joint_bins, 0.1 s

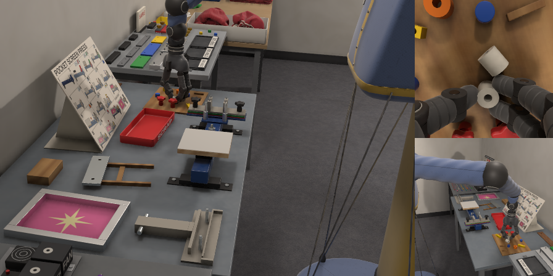R joints 93 40 -119 94 -62 0 -7, 783 -293 34, 0 1 -100, -87 50 0, 12, tips 0 -17 177, 15 18 178, -15 17 178. Torso joints 782. Base. Camera 475 1714 801, 8 -90 -42, -99 -11 5

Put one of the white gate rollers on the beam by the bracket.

128 128 128 128 128 128 128 0 128 128 128 128 128 128 128 128 128 128 128 128 128
